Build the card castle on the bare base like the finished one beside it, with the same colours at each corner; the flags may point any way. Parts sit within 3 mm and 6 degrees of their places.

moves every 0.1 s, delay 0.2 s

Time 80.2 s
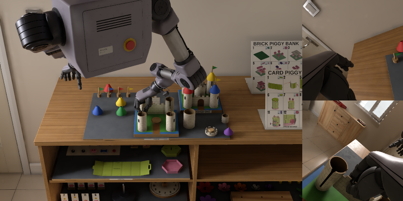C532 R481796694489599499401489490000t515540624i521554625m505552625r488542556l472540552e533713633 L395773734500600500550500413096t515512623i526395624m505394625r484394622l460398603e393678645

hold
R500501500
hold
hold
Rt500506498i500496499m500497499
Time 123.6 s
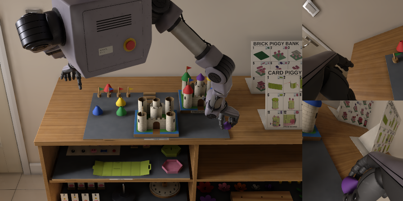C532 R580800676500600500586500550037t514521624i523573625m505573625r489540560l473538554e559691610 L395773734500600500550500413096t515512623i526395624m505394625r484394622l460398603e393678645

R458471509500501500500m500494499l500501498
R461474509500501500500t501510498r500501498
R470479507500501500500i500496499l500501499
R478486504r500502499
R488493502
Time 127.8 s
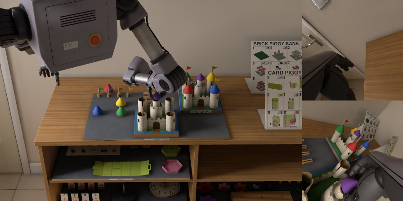C532 R498773698500600500587500549037t515521624i523573625m505572625r488543556l472540550e512705614 L365773745500600500550500413096t515512623i526395624m505394625r484394622l460398603e363678657

R500504500499500498500
R499505500499500498500
R499507500
R499507500
R500506500
hold
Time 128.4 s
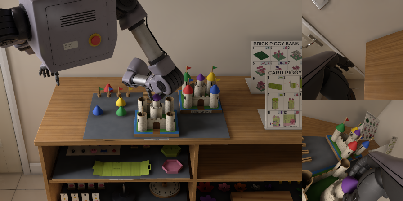C532 R498775698502600498587499549037t515521624i523573625m505572625r488543556l472540550e509707614 L365773745500600500550500413096t515512623i526395624m505394625r484394622l460398603e363678657

R500501500
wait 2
R500500500t500508499i500497500m500495499
Rt500503500i500499500m500498500
R500500500t500499500i500501500m500501500
hold
Ri500501500m500501500
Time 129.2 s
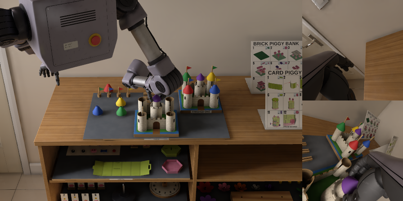C532 R498777698502600498587499549038t514520624i523573625m505573625r488543556l472540550e508707614 L365773745500600500550500413096t515512623i526395624m505394625r484394622l460398603e363678657

Rt500499500i500501500m500501500
Rt500497500i500503500m500503500
Rt500493500i501506500m500507500r500499503l500499502
Rm500506500r500499505l501498505
Rt501497500r500499505l501498506
R499497500i500501500m500501500r500499505l500498506
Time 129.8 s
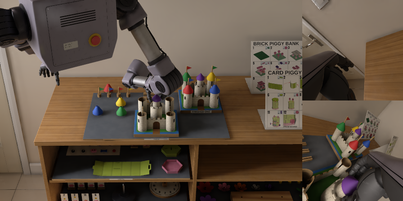C532 R498777698502600498587499549049t514515624i523579625m505579625r488543557l472540552e508707614 L365773745500600500550500413096t515512623i526395624m505394625r484394622l460398603e363678657

R498487502500499500500t500497500i500503500m500503500r500499505l500499504
R494481506500497500500t500493500i501507500m500506500r500498504
R483488517500492500500t500494500m500506500r500499503l500500501
R472499527500487500500l500500501
R466510533500485500500
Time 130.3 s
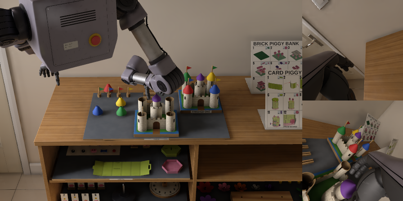C532 R496771700502600499586499552061t515509624i524585625m505585625r489541565l473537559e509707615 L365773745500600500550500413096t515512623i526395624m505394625r484394622l460398603e363678657

R467516533501485501500
R466520533501484501500
R466521533500484501500
R466522533500484501500
R467522532501484501500
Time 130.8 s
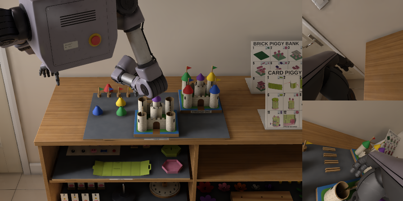C532 R479779718502600499568500574065t515507624i524587625m505587625r489540566l473537560e494716623 L365773745500600500550500413096t515512623i526395624m505394625r484394622l460398603e363678657

R467521531501485501500
R468521532501485501500
R468520532501485501500
R473517526501487501500
R478514521500490501500
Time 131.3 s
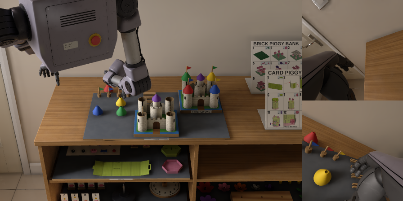C532 R459791737501600500541500591066t515507624i524587625m505587625r489540566l473537560e475722640 L365773745500600500550500413096t515512623i526395624m505394625r484394622l460398603e363678657

R486510514500493500500
R494505507
hold
hold
hold
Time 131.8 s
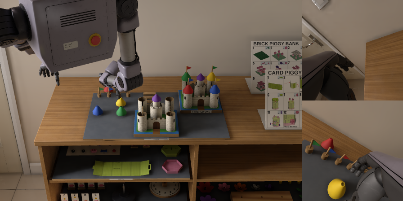C532 R452796744501600500531500595066t515507624i524587625m505587625r489540566l473537560e469722647 L365773745500600500550500413096t515512623i526395624m505394625r484394622l460398603e363678657

R497509504
R494519508
R495527507
R498531503
R500527500
R499521499500500501500
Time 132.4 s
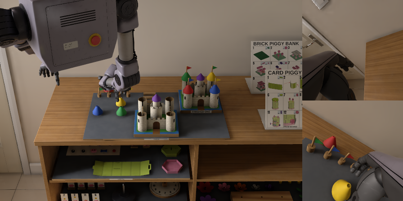C532 R451803747501600500531500595066t515507624i524587625m505587625r489540566l473537560e465721652 L365773745500600500550500413096t515512623i526395624m505394625r484394622l460398603e363678657

R500511500
hold
R500500500
hold
Rt500502500i500497500m500498500
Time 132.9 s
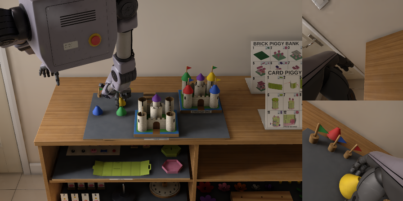C532 R451812747500600500531500595066t515507624i524587625m505587625r489540566l473537560e462720658 L365773745500600500550500413096t515512623i526395624m505394625r484394622l460398603e363678657

Rt500506500i499494500m500495500
Rm500491500
Rt500505500i499494500m500495500
Rt500504500i500495500m500495500
Rt500504500m500497500
Rt500499500i500500501m500499500
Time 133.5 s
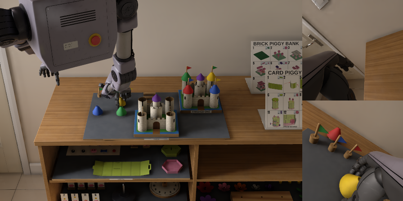C532 R450812747500600500531500595053t515512624i524581625m505580625r489540566l473537560e462720658 L365773745500600500550500413096t515512623i526395624m505394625r484394622l460398603e363678657

Rt500505499i500498500m500498499l500500499
Rt501511499i500495500m500496499r500500497l500500498
Rt501515498i499493499m500494498l500500497
R501498500r500500497
R501487501t501514498i499491499m500491498r500500497l500500498
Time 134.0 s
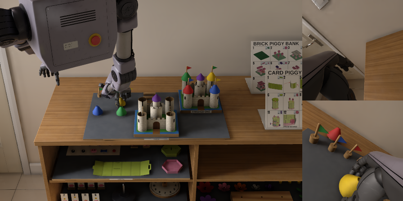C532 R451812747500600500531500595049t515514624i523578625m505578625r489540565l473538559e462720658 L365773745500600500550500413096t515512623i526395624m505394625r484394622l460398603e363678657

R502474500m500492499l500500498
R506460497r500500497l500500498
R514452493i499493499r500501497l500500498
R529456487t500512499m500494499l500501498
R542466481500499499500t500510499i500494499r500501497l500501498
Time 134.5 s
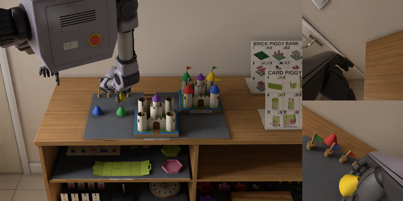C532 R452799746500600500531500595047t515515624i523577625m505577625r489541560l473537555e470722648 L365773745500600500550500413096t515512623i526395624m505394625r484394622l460398603e363678657

R552477476t500509499i500495499m500495499l500501498
R555484475500499500500t501509499m500496499r500501498l500501498
R556488475t501508499i500496500
R557490474500499500500l500501499
R556491474t501509499
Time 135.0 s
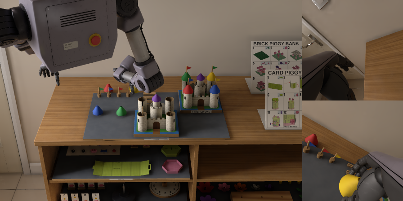C532 R474785735500600500530500595047t515515624i523577625m505577625r488542556l473539552e494717637 L365773745500600500550500413096t515512623i526395624m505394625r484394622l460398603e363678657

R556491474499499500500l500501500
R553494476
R550498478500499500500
R538506483
R524512489
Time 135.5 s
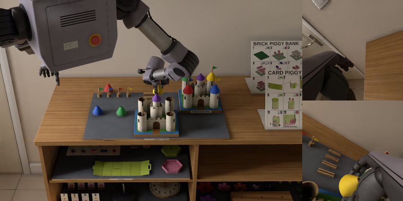C532 R504780721500600500528500596048t515515624i523577626m505577625r488543556l472540551e528694631 L365773745500600500550500413096t515512623i526395624m505394625r484394622l460398603e363678657

R511510494
hold
hold
hold
hold
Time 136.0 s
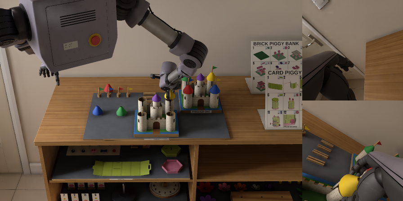C532 R516783715500600500527500596048t515515624i523577626m505577625r488543556l472540551e534687630 L365773745500600500550500413096t515512623i526395624m505394625r484394622l460398603e363678657

hold
R500502500500500501500
R500504500501500501500
R500506500
R500507500501500501500
R500507500
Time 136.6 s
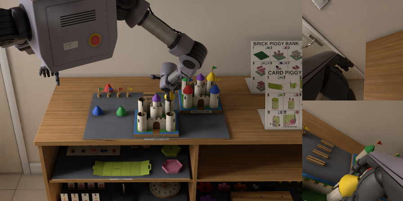C532 R516784716499600501527499596048t515515624i523577626m505577625r488543556l472540551e533688630 L365773745500600500550500413096t515512623i526395624m505394625r484394622l460398603e363678657

R500505500
R500503500
hold
hold
Rt500507500i500497500m500497500
R500500499t500502500i500499500m500499500
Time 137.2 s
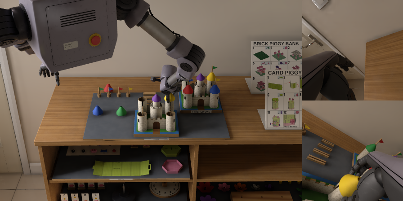C532 R516786716498600502527499596048t515514624i523578626m505577625r488543556l472540551e531690629 L365773745500600500550500413096t515512623i526395624m505394625r484394622l460398603e363678657

Rt500499500i500501500m500501500
hold
Rt500499500i500501500m500501500
Rt500499500i500501500m500501500
Rt500497500i500503500m500503500
Rt500494500i501507500m500507500r500499503l500499502
Rt500495500r500498506l501498505
Rt500497500i500504500r500497507l501498506
R500496501r500499506l500499505
R500485501t500499500i500501500m500502500r500500504l500499503
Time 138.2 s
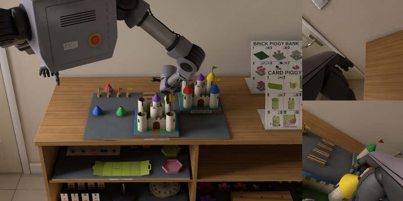C532 R516787715498600502527499596063t515508624i524586626m505585625r489541560l473539555e531690629 L365773745500600500550500413096t515512623i526395624m505394625r484394622l460398603e363678657

R495475501500498500500l500500502
R481470502500492500500
R467474503500487500500r500500501l500500501
R457487504500484499500
R451499505499482499500
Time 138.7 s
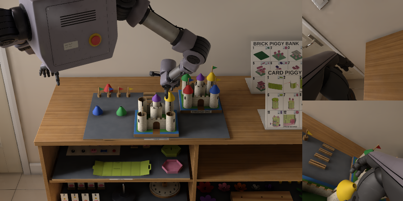C532 R512777716498600502523499597065t515507624i524587626m505587625r489540565l473538559e537682632 L365773745500600500550500413096t515512623i526395624m505394625r484394622l460398603e363678657

R449507505499482500500
R449510506500481500500
R450511505500480500500
R450512505500480500500
R452514505500481499500
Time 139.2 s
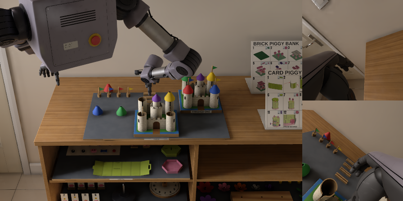C532 R487776719499600501491499600065t515506624i524587626m505587625r489540566l473538559e525697628 L365773745500600500550500413096t515512623i526395624m505394625r484394622l460398603e363678657

R454519505500482499500
R459525504500484500500
R466529504500487500500
R480528502500492500500
R490524501500496500500
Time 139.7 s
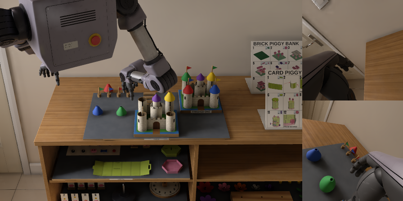C532 R461786722500600500458500591065t515506624i524587626m505587625r489540566l473538559e501714628 L365773745500600500550500413096t515512623i526395624m505394625r484394622l460398603e363678657

R498513500
hold
hold
hold
R495509501
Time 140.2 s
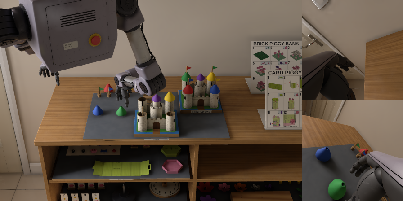C532 R455796723500600500451500587065t515506624i524587626m505587625r489540566l473538559e492718631 L365773745500600500550500413096t515512623i526395624m505394625r484394622l460398603e363678657

R491519501
R491527501
R496531501
R499528500
R500520500
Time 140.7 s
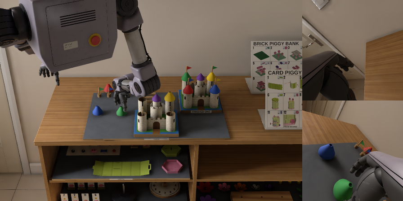C532 R453805723500600500451500587065t515506624i524587626m505587625r489540566l473538559e487719633 L365773745500600500550500413096t515512623i526395624m505394625r484394622l460398603e363678657

R501510500
R500503500
R500500500
hold
Rt500502500i500499500m500498500
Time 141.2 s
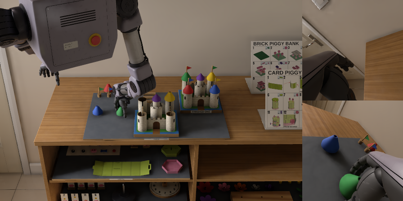C532 R453812723500600500451500587065t515506624i524587626m505587625r489540566l473538559e482721637 L365773745500600500550500413096t515512623i526395624m505394625r484394622l460398603e363678657

Rt500505500i500496500m500495500
Rt500509500i499493500m500491500
Rt500505500i500495500m500495500
Rt500504500i500496500m500495500
Rt500499500i500499500m500499500
Rt500505500i500497500m500497500r500500499l500500499
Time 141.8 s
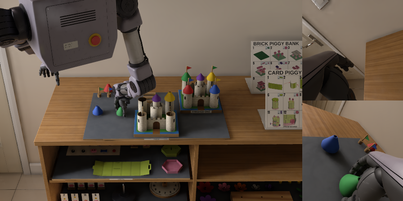C532 R453812723500600500451500587051t515513624i523580626m505580625r489540566l473538559e482721637 L365773745500600500550500413096t515512623i526395624m505394625r484394622l460398603e363678657

Rt501511499i500495499m500495499r500500497l500500498
R500498500t501515498i500494499m500493498l500500497
R500488500t501513498m500493498r500500497
R501476500t501514498i499492499m500491498r500500497l500500498
R504463499500498500500l500500498
R508454498500496500500t501513498r500500497l500500498
R518453496500491500500t500512498i500494499l500500498
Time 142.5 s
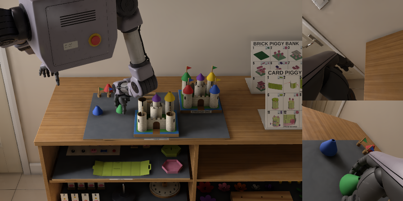C532 R453807723500600500451500587047t515516624i523578625m505578625r489540562l473538556e485720634 L365773745500600500550500413096t515512623i526395624m505394625r484394622l460398603e363678657

R528459494500486500500t500511499m500493499r500501497l500501498
R536469492500482500500t500511499i500495500m500494499l500501498
R539478491499479500500t501510499i500496500r500501498l500501498
R540485490499479501500m500495499r500501498
R537491492499481501500t501509499l500501499
